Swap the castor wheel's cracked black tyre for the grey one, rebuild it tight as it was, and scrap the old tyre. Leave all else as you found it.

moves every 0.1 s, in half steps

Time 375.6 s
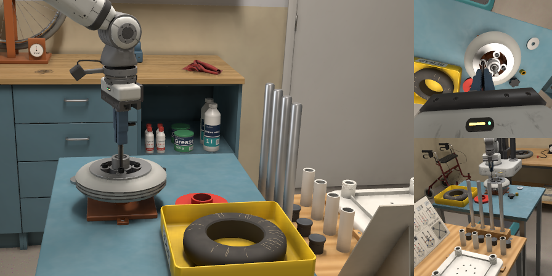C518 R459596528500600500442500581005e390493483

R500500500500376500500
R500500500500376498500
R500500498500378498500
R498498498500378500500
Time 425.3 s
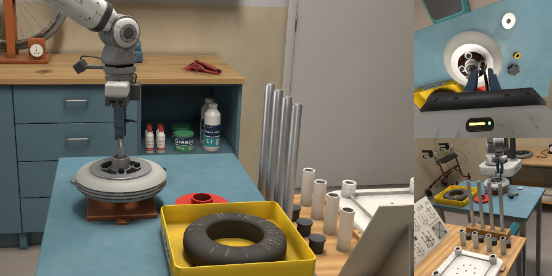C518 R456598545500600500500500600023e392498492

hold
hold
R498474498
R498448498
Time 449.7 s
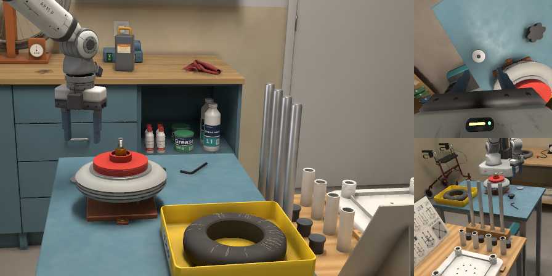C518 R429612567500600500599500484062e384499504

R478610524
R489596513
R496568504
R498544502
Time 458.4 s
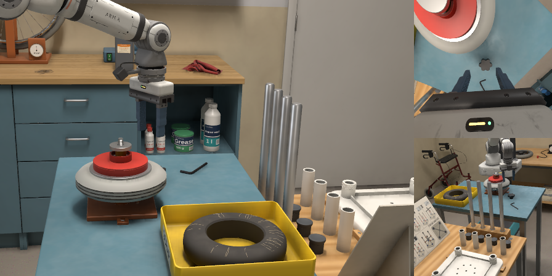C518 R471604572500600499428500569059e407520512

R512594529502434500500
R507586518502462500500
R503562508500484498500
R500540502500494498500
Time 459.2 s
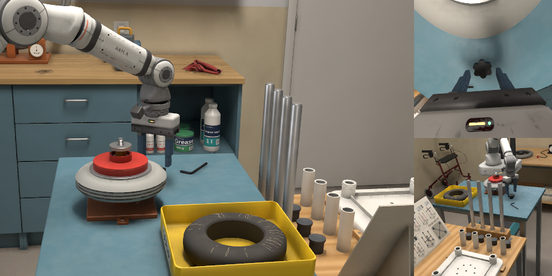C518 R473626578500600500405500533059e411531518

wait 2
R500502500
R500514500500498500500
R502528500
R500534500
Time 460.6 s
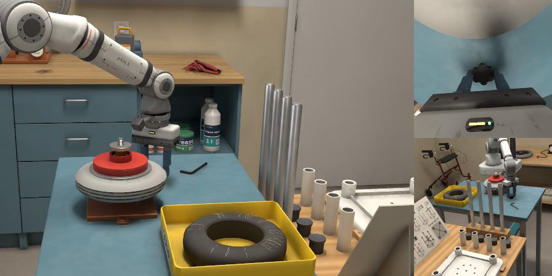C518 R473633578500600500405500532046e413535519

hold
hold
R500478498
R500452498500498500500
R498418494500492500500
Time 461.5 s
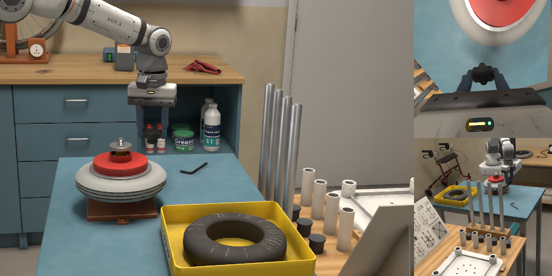C518 R471604572500600500400500501046e407520512

R478414442500408500500
R477434438498400500500
R475450438498398500500
R475468436498398500500
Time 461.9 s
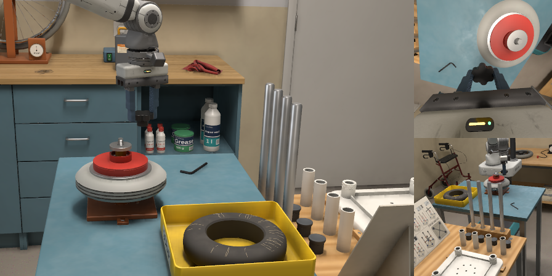C518 R466591559500600500424500436046e400507502

R477476436500398500500
R477482436500398500500
R475488438500398500500
R475494438500400500500
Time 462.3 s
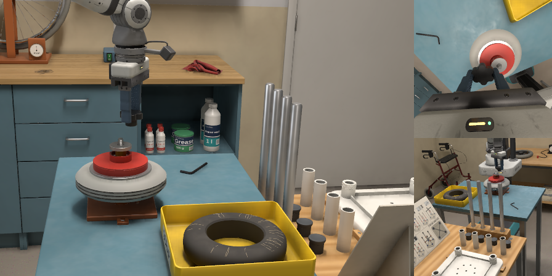C518 R461588546500600501486500401046e393498492

R478496442498404500500
R482500451498422498500
R485504465500442500500
R491512481500468500500
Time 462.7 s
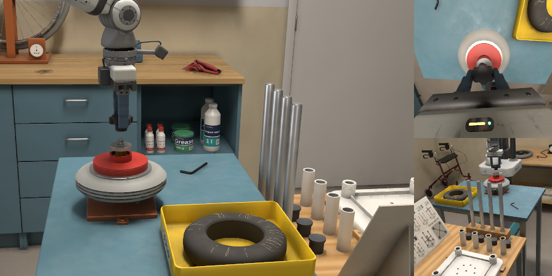C518 R457589537500600500536500407046e389494486

R497518492500486500500
hold
hold
R500500500
hold
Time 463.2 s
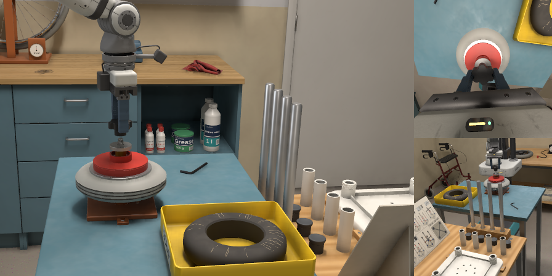C518 R457591536500600500538500408046e389494486

hold
hold
R500506500
R500514500
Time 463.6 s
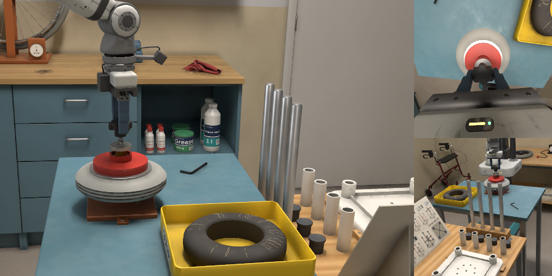C518 R457592536500600500538500408046e389494486

R500518500
R500516500
R500510500
hold
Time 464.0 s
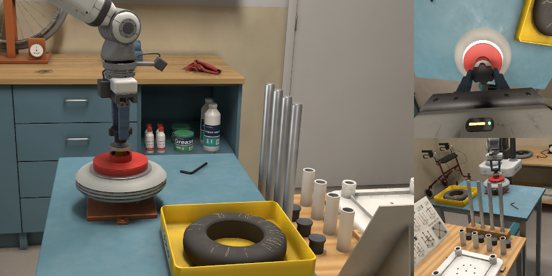C518 R457595536500600500538500408046e390495487

hold
R500500500500546500500
R500500500500592500500
R500500500500616500500
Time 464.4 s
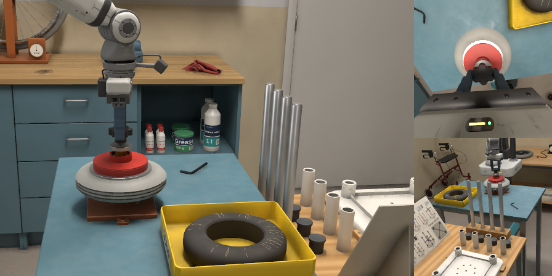C518 R457595536500600500498500400046e390495487

R500500500500616500500
R500500500500616500500
R500500500500616500500
R500500498500618500500
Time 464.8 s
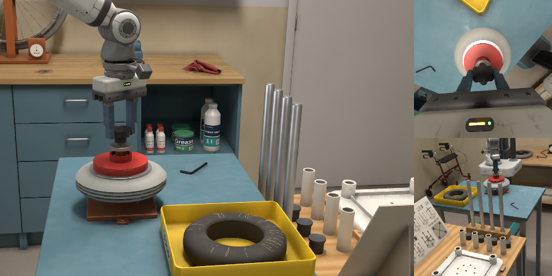C518 R457595536500600500425500434046e390495487

R500500498502618500500
R500500498502616500500
R500500498500616500500
R500500498500618500500
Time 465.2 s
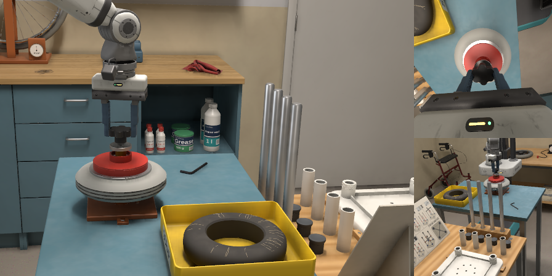C518 R457595536500600500400500500046e390495487

R498500498502618500500
R498500498502616500500
R498500498502616500500
R498500500502618500500
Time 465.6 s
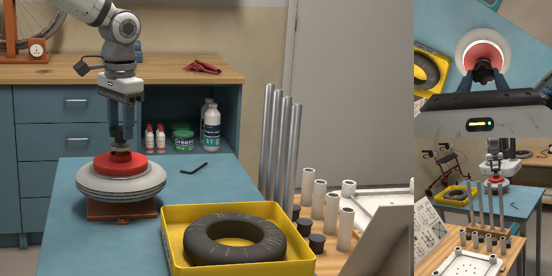C518 R457595536500600500441500581046e390495487

R498500500500618500500
R498500500502616500500
R498500500502616500500
R498500500502616500500
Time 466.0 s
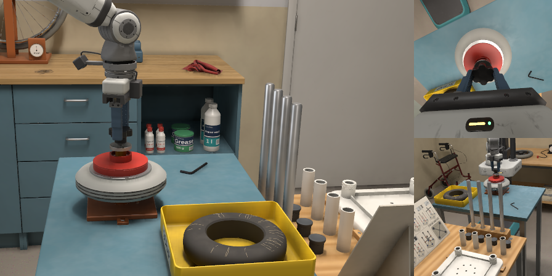C518 R457595536500600500520500598046e390495487

R498500500502618500500
R498500500502618500500
R498500500502616500500
R498500500502616500500
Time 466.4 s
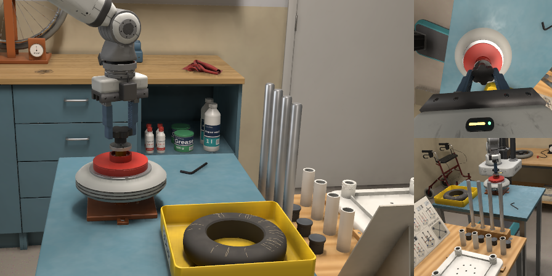C518 R457595536500600500580500560046e390495487

R498500500502618500500
R498498502500618500500
R500498500500616500500
R500498500502616500500
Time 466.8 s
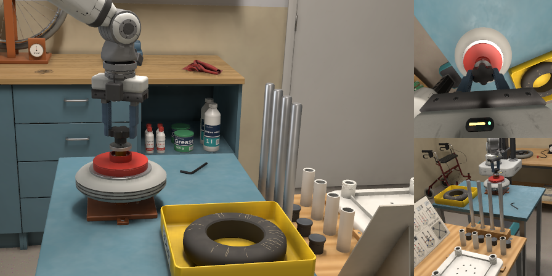C518 R457595536500600500596500471046e390495487

R500498500500610500500
R500498500500572500500
R500498500500528500512
hold
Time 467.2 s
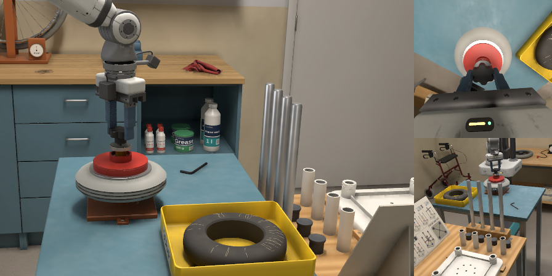C518 R457595536500600500575500434048e390495487

hold
R500500500
R500500500500492500500
R500500500500452500500
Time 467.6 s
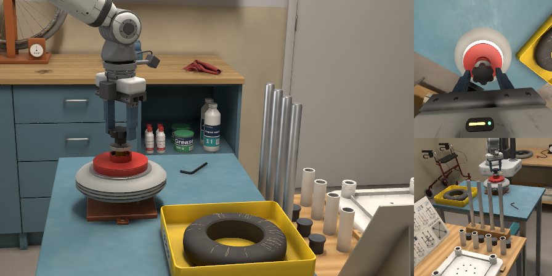C518 R458595536500600500579500438058e391495487

R498500500500408500500
R498500500500384500500
R500500500500378500500
R500500500500378500500
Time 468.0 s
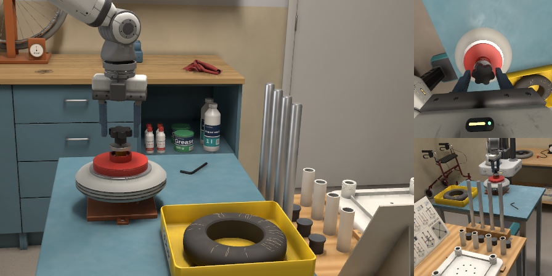C518 R457595536500600499599500515058e390495487

R500500500500378500500
R498500500500376500500
R500498500500376500500
R500500500500378500500
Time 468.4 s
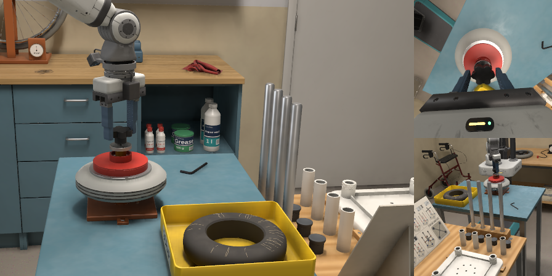C518 R457595537500600500552500586058e390495487

R500500500500378500500
R500500498500378500500
R500498498500378500500
R500500498500378500500
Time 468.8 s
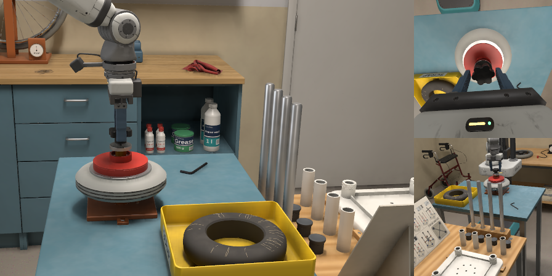C518 R457595536500600500468500595058e390495487

R500500500500378500500
R500500500500378500500
R500498500500376500500
R500500500500376500500
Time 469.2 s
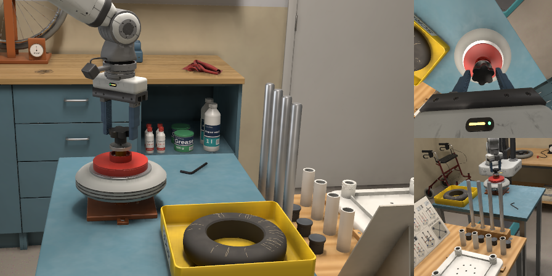C518 R457595536500600500407500536058e390495487

R500500500500378498500
R500500500500378498500
R500498500500378500500
R500498500500378500500
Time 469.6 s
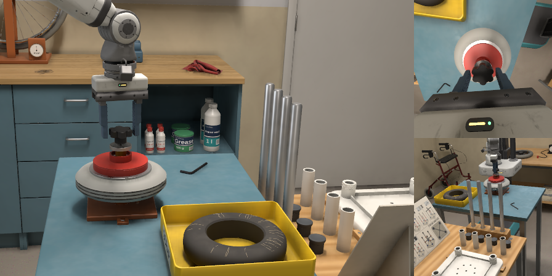C518 R457595536500600500412500452058e390495487

R500500500500378500500
R500500500500376498500
R500500500500384498500
R500500500500426500500
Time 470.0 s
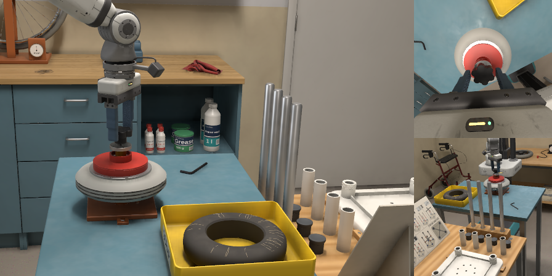C518 R457595536500600500476500403058e390495487

R500500500500470500476
R500500500
hold
hold
hold
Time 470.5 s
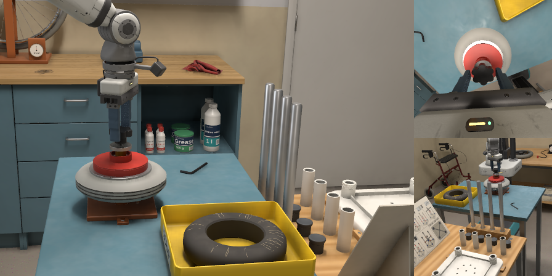C518 R457595536500600500481500402058e390495487

hold
hold
hold
hold
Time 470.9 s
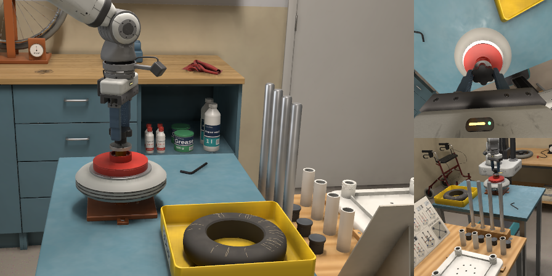C518 R457595536500600500481500402046e390495487

hold
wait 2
R500498500500550500500
R500498500500598500500
R500498500500620500500
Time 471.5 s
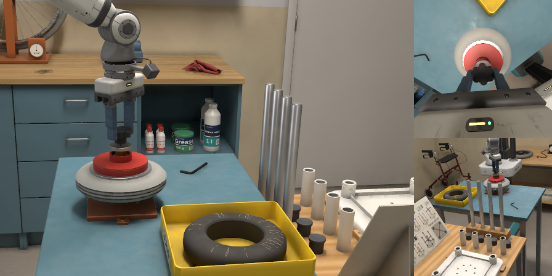C518 R457595536500600500441500419046e390495487

R500498500500622500500
R500500500500622502500
R498500500500622502500
R498500500502624500500
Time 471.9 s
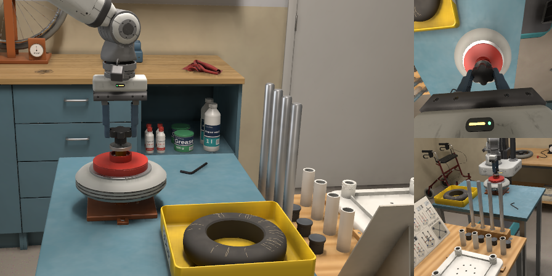C518 R457595536500600499400500492046e390495487

R498500500502624500500
R498500500502622502500
R498500500502622500500
R498500500502624500500
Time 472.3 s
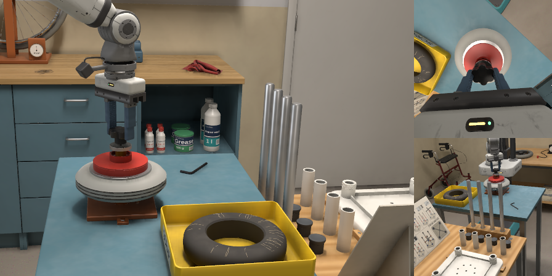C518 R457595536500600499430501572046e390495487

R498500500502624500500
R498500500502622500500
R498500500502622500500
R498500500502622500500
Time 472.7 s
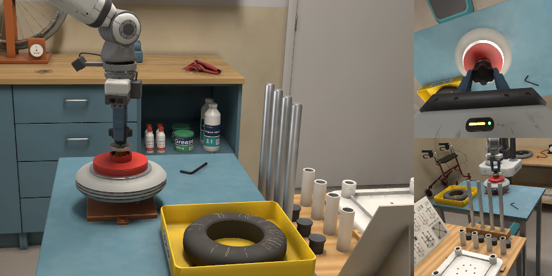C518 R457595536500600499510501600046e390495487

R498500500502624500500
R498500500502624500500
R498500500502622500500
R498500500502622500500
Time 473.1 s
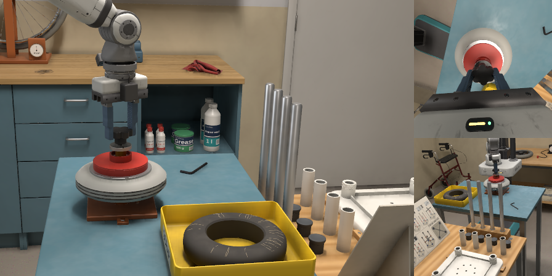C518 R457596536499600499583501556046e391495487

R498500500502622500500
R500500500500624500500
R500500500500624500500
R500500500500622500500
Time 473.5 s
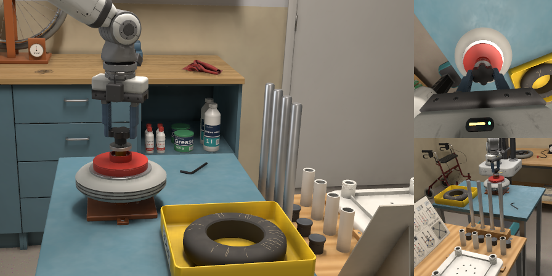C518 R457596536499600500596500473046e391495487

R500500500500614500500
R500500500500574500500
R500498500500530500512
hold
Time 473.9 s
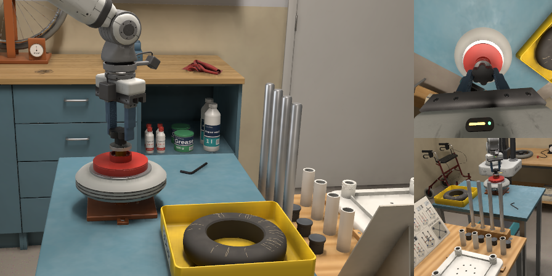C518 R457596536499600500575500434046e391495487

hold
hold
R500500500
hold
R500500500500492500500
